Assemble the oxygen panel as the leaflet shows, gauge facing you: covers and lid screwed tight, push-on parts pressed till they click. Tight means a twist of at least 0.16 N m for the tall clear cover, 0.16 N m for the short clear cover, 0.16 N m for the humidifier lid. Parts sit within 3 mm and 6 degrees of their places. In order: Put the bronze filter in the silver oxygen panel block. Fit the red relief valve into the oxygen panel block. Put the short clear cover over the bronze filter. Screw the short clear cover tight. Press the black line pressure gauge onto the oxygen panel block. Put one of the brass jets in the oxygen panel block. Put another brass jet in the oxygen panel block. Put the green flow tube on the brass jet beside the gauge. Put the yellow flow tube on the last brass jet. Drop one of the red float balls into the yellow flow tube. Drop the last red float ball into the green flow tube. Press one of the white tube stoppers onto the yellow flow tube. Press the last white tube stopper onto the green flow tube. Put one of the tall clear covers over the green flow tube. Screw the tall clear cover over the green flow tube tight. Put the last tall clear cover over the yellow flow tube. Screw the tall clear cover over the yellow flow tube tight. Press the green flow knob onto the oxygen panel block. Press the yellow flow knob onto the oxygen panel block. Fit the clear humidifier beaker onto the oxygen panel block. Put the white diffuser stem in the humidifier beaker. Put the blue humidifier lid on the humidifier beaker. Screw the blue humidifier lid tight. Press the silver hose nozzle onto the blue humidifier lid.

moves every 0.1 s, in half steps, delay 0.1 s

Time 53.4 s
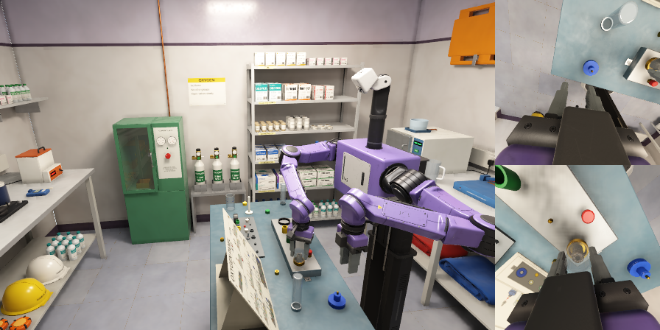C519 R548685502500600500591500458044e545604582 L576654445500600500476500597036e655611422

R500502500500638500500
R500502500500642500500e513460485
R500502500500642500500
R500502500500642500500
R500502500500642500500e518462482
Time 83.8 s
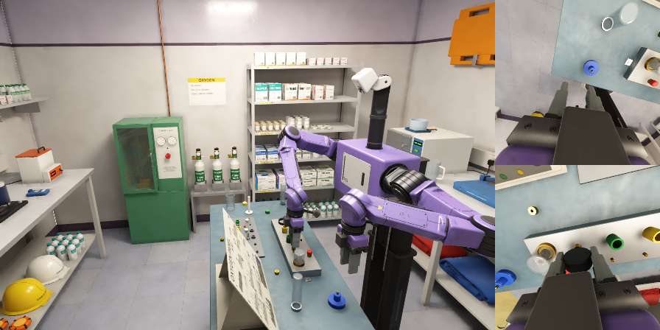C519 R545682520500600501488499599049e545583592 L576654445500600500476500597036e655611422

hold
hold
hold
hold
R500498500
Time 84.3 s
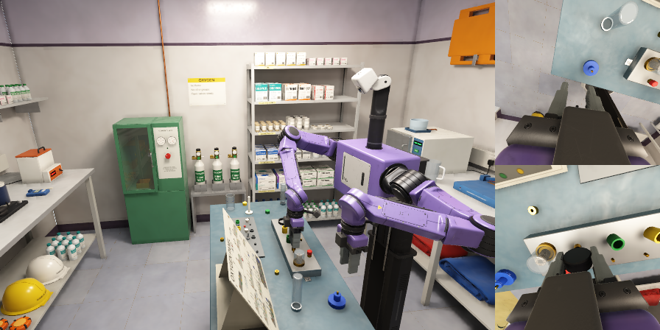C519 R545682520500600501488499599049e545583592 L576654445500600500476500597036e655611422

hold
R501498501499498499500
R503502503
R503508503
R501512501
R500514500
R500514500
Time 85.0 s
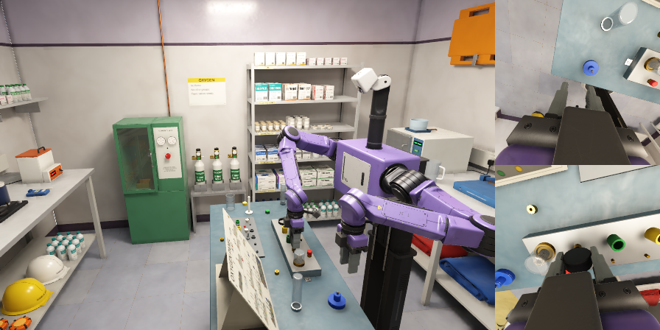C519 R545683521500600500487500599049e545584592 L576654445500600500476500597036e655611422

R500514500
R500514500
R500514500
R500518500
R500520500500500500500
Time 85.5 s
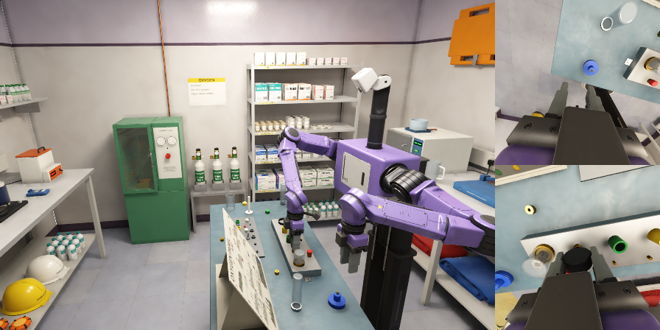C519 R545685521500600500487500599049e545585591 L576654445500600500476500597036e655611422

hold
hold
hold
R501508499 L496474499
R501502499500500500510e497504506 L494444500
R501500499 L487404507
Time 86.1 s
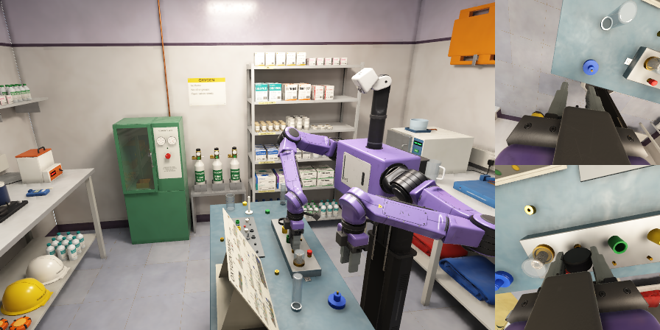C519 R545685521500600500487500599049e545585591 L576652445500600500476500597036e655611422

L482386518500502500500
L464402538500504500500
R500494503 L447438558
R500472503 L426496576500504500500
R499446501 L413544586500504500500
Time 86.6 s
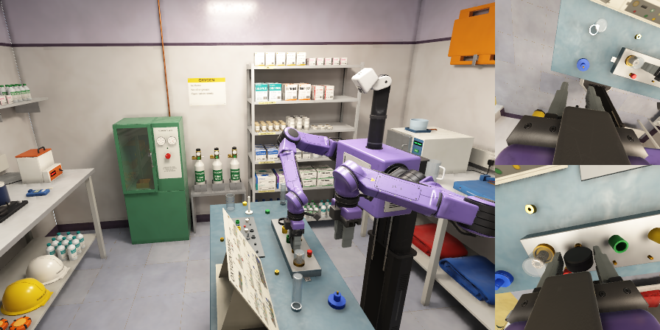C519 R545684520500600500487500599059e545585592 L570634452500600500478500597036e648597422

R497420500 L408582589500506500500e387436522
R499410504e510454527 L409600590501506501500
R496424527500498500500e504462547 L412610587503506503500
R490446555500496500500 L416616586
R481462595500494500500 L418618584501504504500
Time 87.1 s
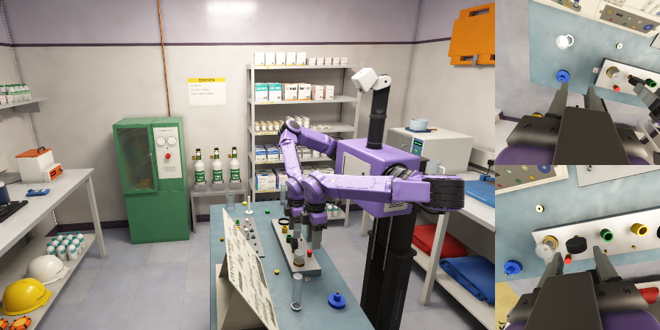C519 R545668524499600500486500599059e546576600 L549653471502600499481501598036e618582429

R474464624501494499500e502472624 L418620584501504504500
R471462647501494499500e511478647 L419622583500506503500e378538559
R471462655501494499500e520488657 L422622580e384554564
R471462658e536494661 L425622577500506503500
R472464657501496499500e549504657 L429616570
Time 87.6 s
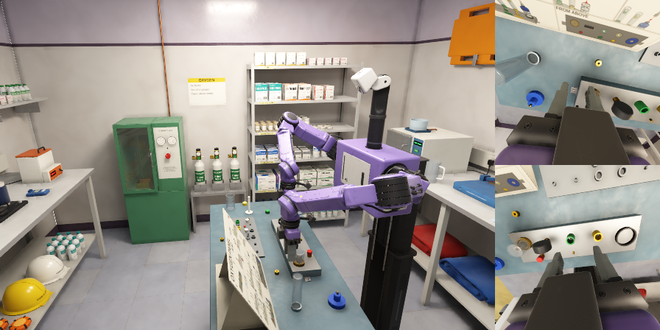C519 R539660552500600499481501598059e549571629 L532678489502600499484501599036e592589442

R471464655503496500500e560516654 L445600555501506504500
R471464655503494500500e570528647 L463578537
R471466655503494500500e578540639 L482548518
R474470647503494500500e580550623
R480482622503494500500e569554598 L500508500
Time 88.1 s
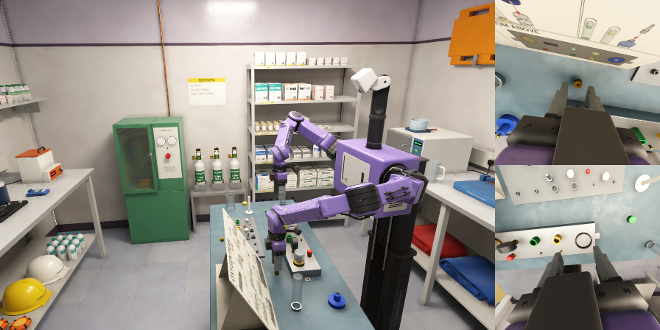C519 R533653585499600498478501597059e564578661 L524693497500600500487501599036e582598451

R485492590
R490500552503496497500
R494502525
hold
hold
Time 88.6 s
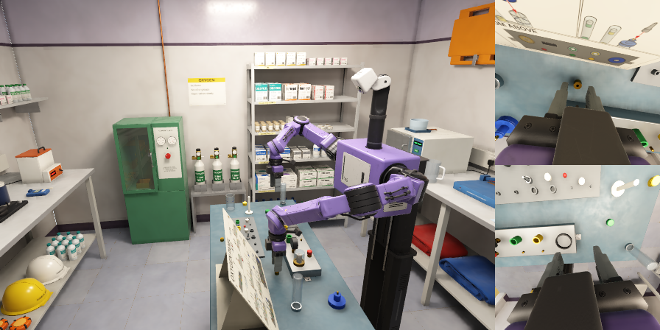C519 R531652596500600499475501597059e571584669 L524693496500600500487500599036e583598451

hold
hold
L501512501
L503524503501500499500
L503536503
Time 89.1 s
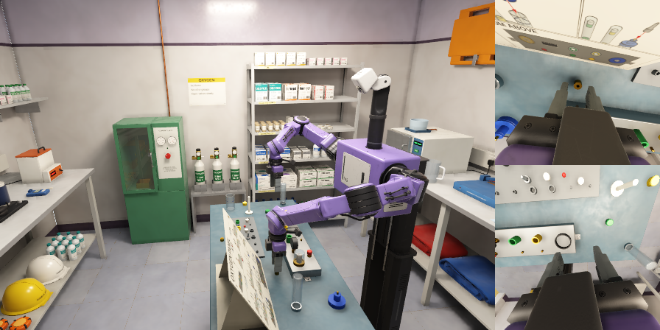C519 R531652597500600500475501597059e571584669 L525694496500600500487500599036e583598451

L503536503
L501526501
hold
hold
L500500500500502500464
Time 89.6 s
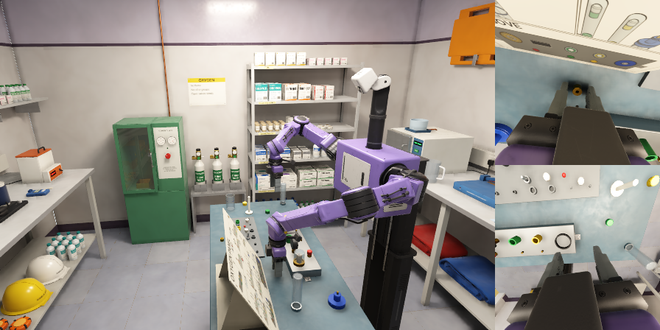C519 R531652597501600500475500597059e571584669 L525700497500600500487500599036e581602452

hold
hold
hold
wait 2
L503476503
L504450510
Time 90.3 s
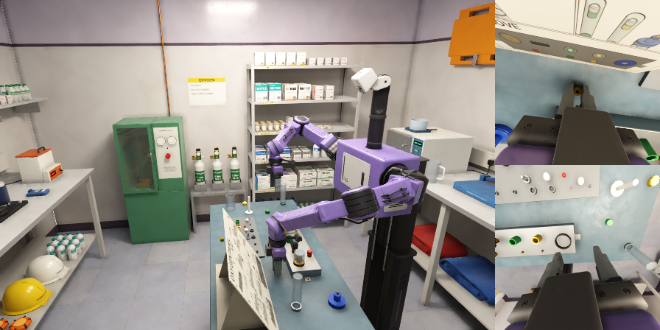C519 R531652597501600500475500597059e571584669 L525699497501600500487500599016e581601452

L514418534e509452497
L525402562e506444506
L538398592500498500500
L543404609
L547416622
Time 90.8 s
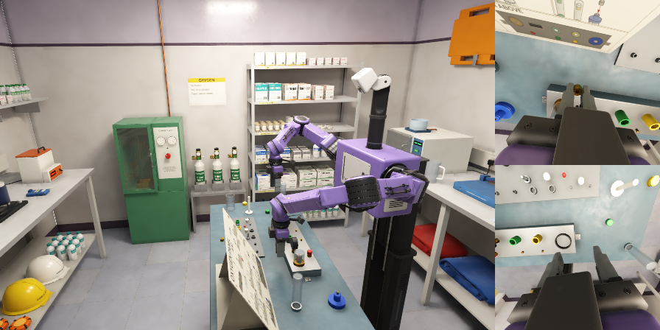C519 R531652596501600500475500597059e571584669 L530681510500600500487500599016e582589454

L550428628e481446564
L550448628e478460569
L550470622e476476572
L540512598e471502565
L529548572
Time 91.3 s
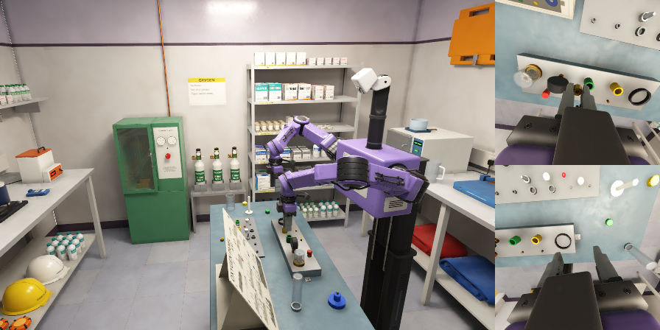C519 R531652597501600500475500597059e571584669 L539670533500600500486500599016e579581466

L515572541
L507570518
L501546504
L500522500
hold
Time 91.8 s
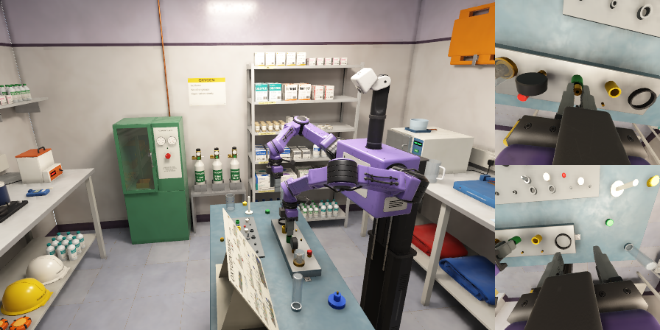C519 R530652597501600500475500597059e571584669 L542682541500600500486500599016e574586474

hold
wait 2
L500502497
L501504496
L503506497
L501508499
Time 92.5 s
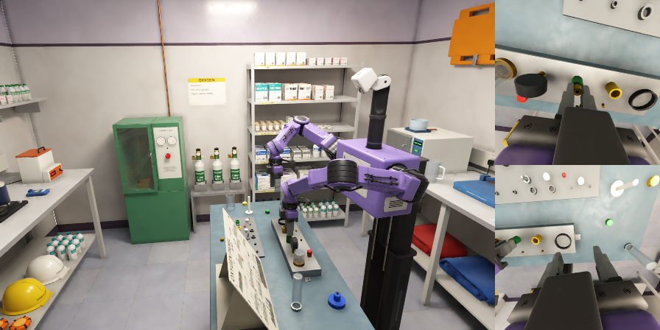C519 R531652597501600500475501597059e571584669 L542683540500600500486500599016e574587474

L500510500
L500512500
Le497512500
L500506500
hold
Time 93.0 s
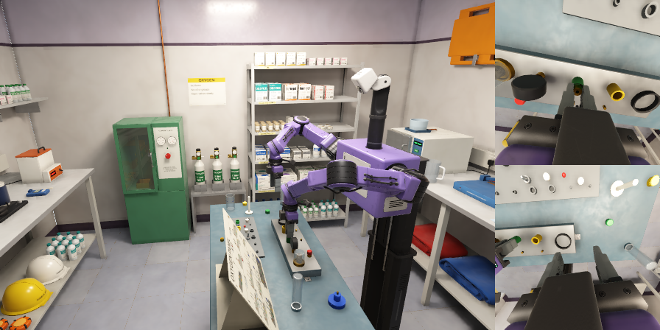C519 R531652597501600500475501597059e571584669 L542685540500600500486500599016e573588474

hold
hold
R476502487500490506500 L500500500499500499516
R448504470499478510500
R408510447496468513500
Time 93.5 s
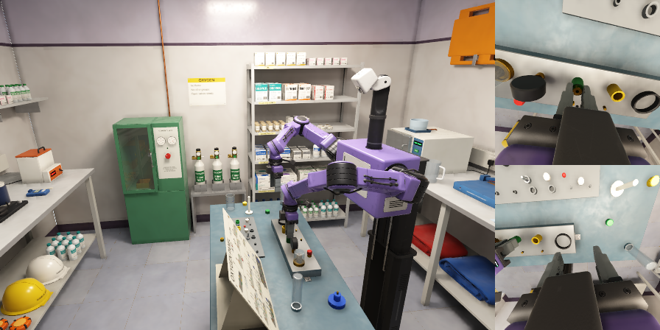C519 R530652596500600500474500597059e570584669 L542685540500600500486500599032e573589474

R379514429494464514477e428484425 L500496497
R360518416494462514500e418496412 L500476494
R353520412493464516500 L501450490
R353524412491464514500 L507418473501498501500e528448463
R353528412490466513500 L516400448500496500500e544440439
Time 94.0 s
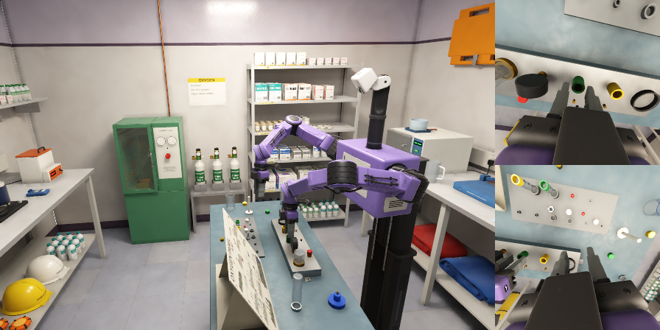C519 R503655581491599495450500586036e553582649 L542680539501600500486500599032e575584472

R355538413490466513500 L524400414500494500500e563440413
R360550413490468513500 L532412387e575450400
R369574419489468514500 L536430369499494499500e588466387
R384596429490468513500 L539442360499494499500e600478387
R411622447490472513500 L542452357499494499500e608492390
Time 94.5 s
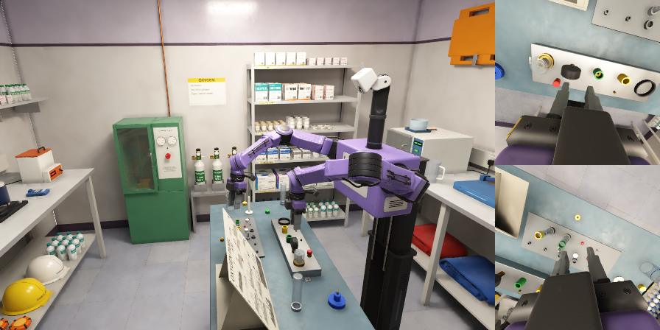C519 R476664565487598487432501573036e542591630 L547663523500600500483500599032e587575456

R439636464491476511500 L542458357e617502396
R468624481494484508500 L543464356499496499500e622516404
R484598493496490507500 L543466356499494499500e626528414
R494558497 L543470356e626538426
R497528500 L542476363497494497500e619546438
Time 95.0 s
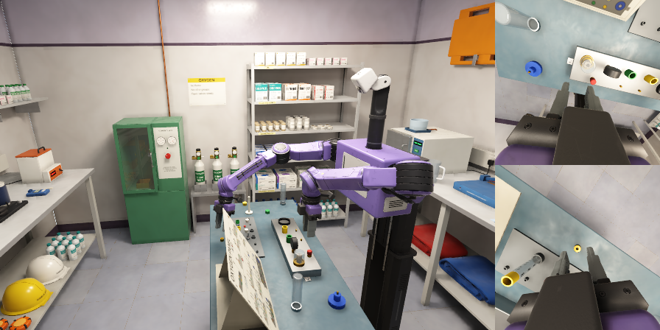C519 R464690557484597480421500561036e539612614 L556653490499600501479499598032e617578431

L533486388497494497500
L524498417
L512502452
hold
L501500493
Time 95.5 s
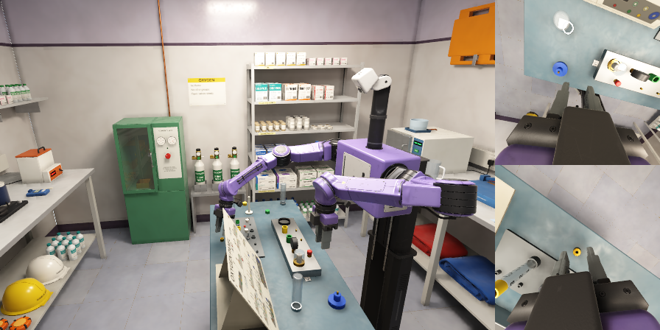C519 R463692557483596479421499561036e539613613 L562651470500600500476500597032e631585424

L501500499
hold
L501500499500498500500
L500500500
hold
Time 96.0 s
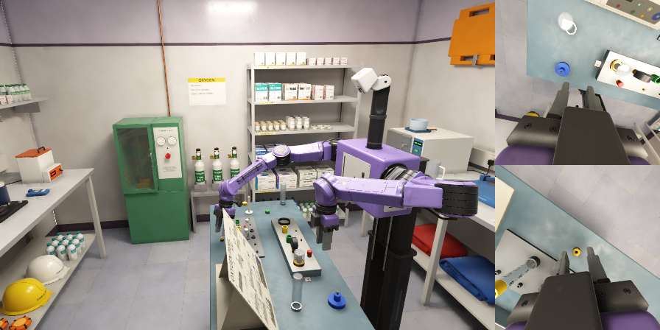C519 R463692557483596479421499561036e539613613 L562651470500600500476501597032e631585424

hold
R504516499
R507530499500500497500
R509546497
R504546499
R500532500
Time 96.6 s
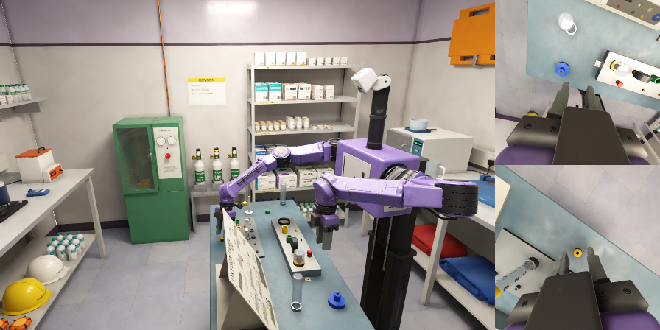C519 R464696557484596479421500561036e539615612 L562651470500600500475501597032e631585424

hold
R500504500
R501500501500500500464
hold
hold
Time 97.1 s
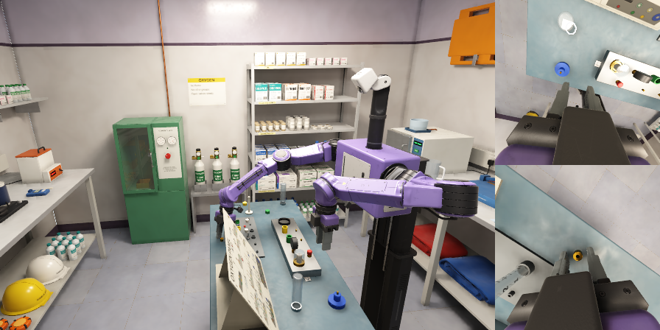C519 R464700557484597479421500561021e539617610 L562651470500600500475501597032e631585424

hold
R500500500
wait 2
R500474500
R500442500500498500500
R503398500500494500500
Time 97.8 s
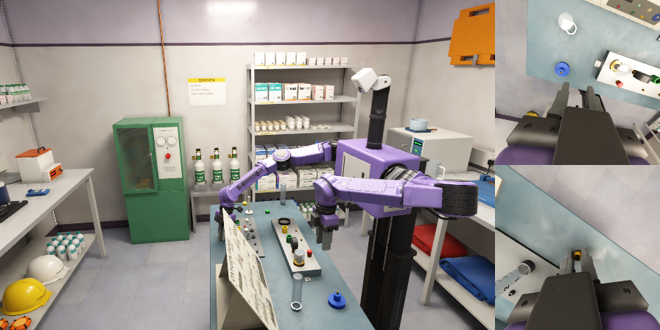C519 R464697557484596479421500561017e539615612 L562651470500600500475501597032e631585424

R513370499500490500500e497428548
R531358497500486500500e503420559
R554366497500480500500e508426571
R592402499500474500500
R624442501500470497500
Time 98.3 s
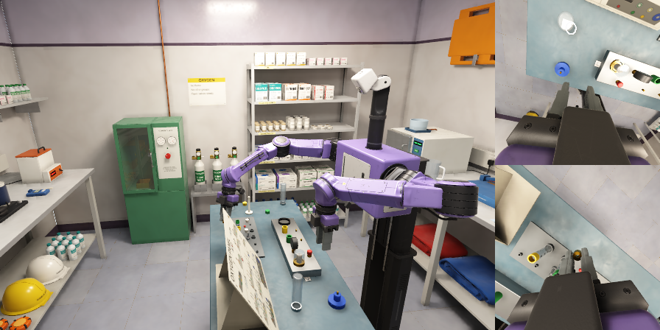C519 R470673556485596478416499554017e539602621 L562651470500600500475500597032e631585424

R650484504500470497500
R661510507500472497500e531480588
R664526509501474499500e531492579
R663536511501474499500e529500569
R663540511501474499500e527502558 L500500500
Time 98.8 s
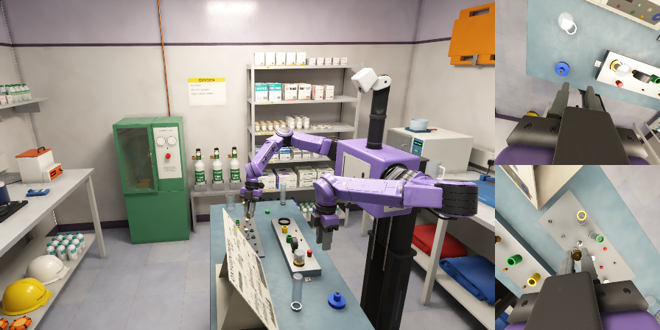C519 R500671557489596475407499536017e545594640 L562651470500600500475500597032e631585424

R661542512500476497500e525506551
R657542514500476497500e522510545
R646542513500476497500e518512535
R613540512501478499500e510516521
R579536509500482500500e506514511
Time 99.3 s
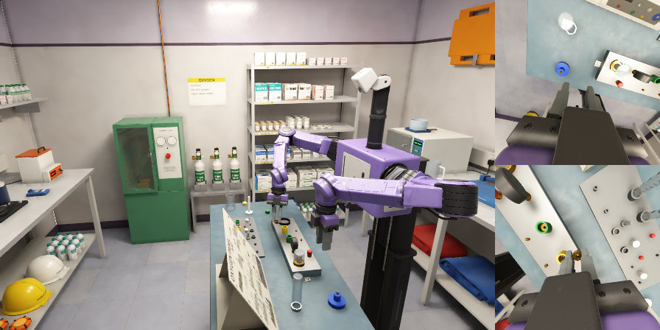C519 R535680560495596474402499518017e550596651 L562651470500600500475501597032e631585424

R541524504e501510504
hold
hold
hold
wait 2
R501502501500500497500
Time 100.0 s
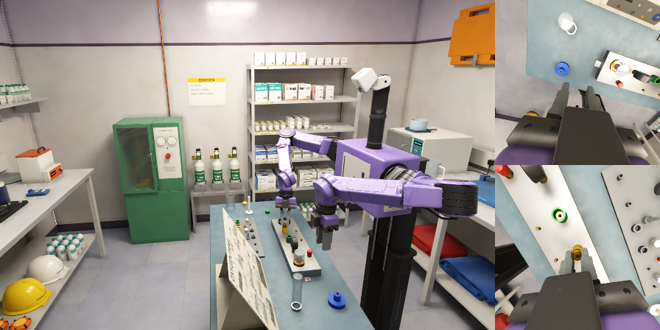C519 R540683561496596474401499513017e551597652 L562651470500600500475501597032e631585424

R501504501
R501506501
R501506501
R500508500
R500506500
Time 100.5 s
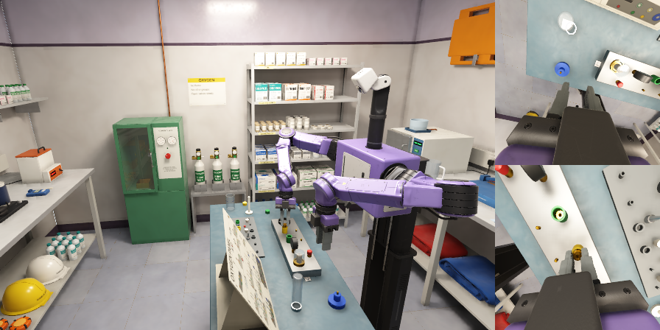C519 R540684561497596474401501513017e550597652 L562651470500600500475501597032e631585424

hold
hold
hold
R500500500500500500515
hold
hold
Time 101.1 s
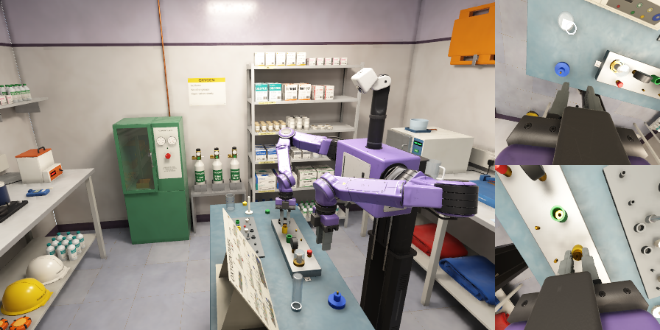C519 R540685561497596474401501513032e550598652 L562651470500600500475501597032e631585424

hold
R499496501500502500500
R489482500503516500500
R469464500507534499500
R429452497511558497500e489460469
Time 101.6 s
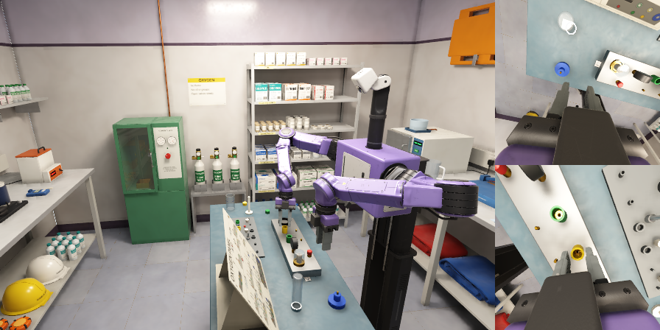C519 R540684561497597474401501515032e550597652 L562651470500600500475501597032e631585424

R390450494514576494504e480458449
R361452491516586493500e473462431
R346456489516586490500e471468419
R343460489514584489500e471476411
R343464489511584489500e471486402
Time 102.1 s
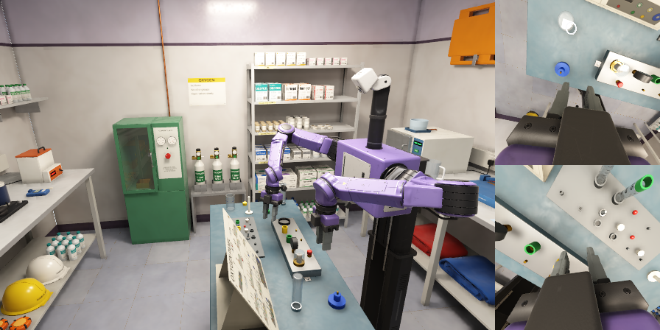C519 R514674560491599489425500566036e545588638 L562651470500600499475501597032e631585424

R350468488510588487500e472498395
R360476489509590486500e475512390
R397492492506576486500e481522407
R435506494504558490500e489522432
R472510497501534496500
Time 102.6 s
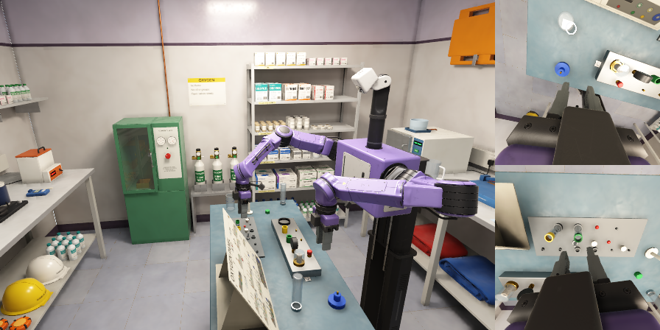C519 R487668558498600499472500596036e541589620 L562651470500600499475501597032e631585424

R490508501
hold
hold
R500500500
hold
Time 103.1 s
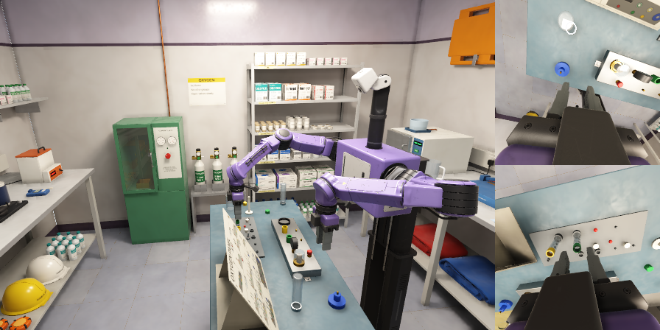C519 R484670558500600500487500599036e540591615 L562651470500600499475501597032e631585424

R500512500
R500536500
R500558500
R497570500
R499560499
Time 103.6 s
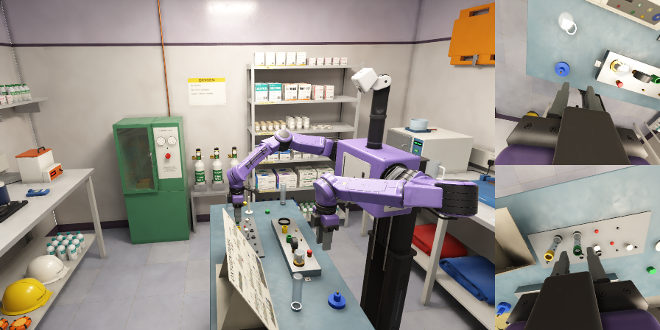C519 R484676557500600500487500599036e539595614 L562651470500600500475501597032e631585424

hold
R500514500500500500500
hold
R501500501500500500464
hold
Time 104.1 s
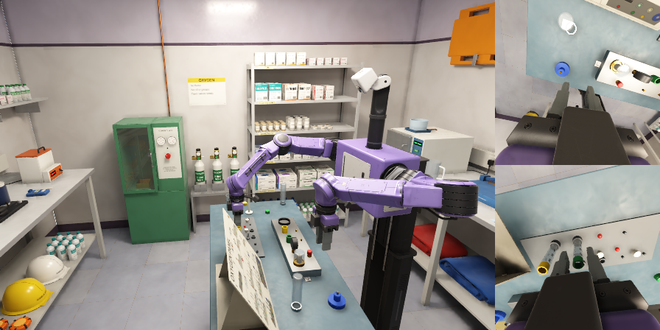C519 R484682557500600500487500599033e539597613 L562651470500600500475501597032e631585424

hold
hold
hold
hold
R500474500e501492507
R504448499e504476513
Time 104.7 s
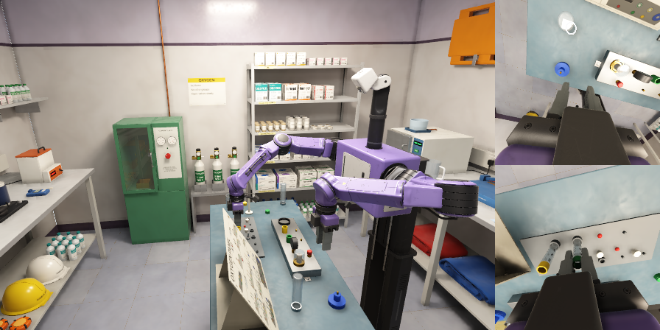C519 R484682557500600500487500599017e539597613 L562651470500600500475501597032e631585424

R526424492e507456521
R555420485e513440527
R595432474e517434531
R625450467e521434533
R646468460e521440524
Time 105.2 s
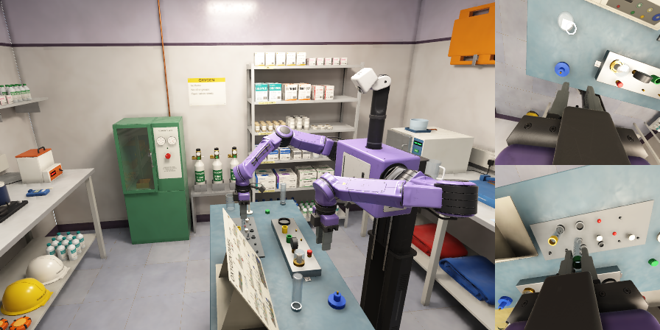C519 R493668554499600500487500599017e541588618 L562651470500600500475501597032e631585424

R653480458e520446511
R656488456e520450500
R654492457e518454487
R650498458e517460477
R637502463e514466469
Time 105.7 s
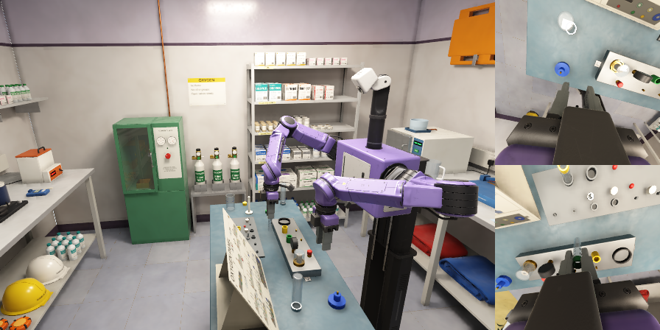C519 R524664546499600500487500599017e545576620 L562651470501600500475501597032e631585424

R606510471
R571518481
R535516490
hold
hold
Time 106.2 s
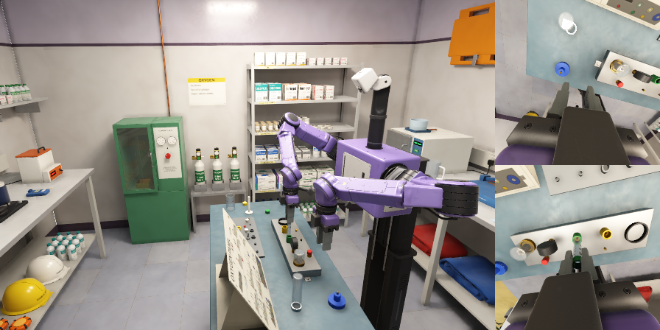C519 R542666541500600500487500599017e547571614 L562651470500600500475501597032e631585424

hold
hold
R501502499
R501504499
R503508500
R501510501
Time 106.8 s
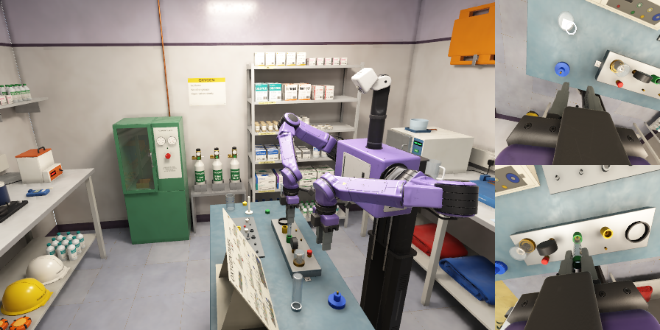C519 R543667540500600500487500599017e547572614 L562651470500600500475501597032e631585424

R501512501
R500514500
R500514500
R500514500
R500514500
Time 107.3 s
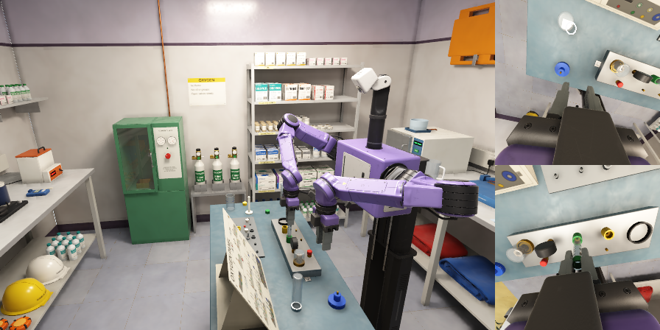C519 R543669541500600500487500599017e547573613 L562651470500600500475501597032e631585424

R500514500
R500512500
hold
hold
hold
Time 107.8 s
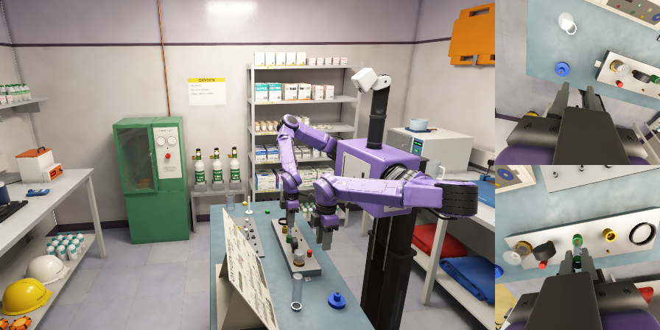C519 R543672540500600500487500599017e546573612 L562651470500600500475501597032e631585424

R500502500499500499515
hold
hold
hold
R500488500
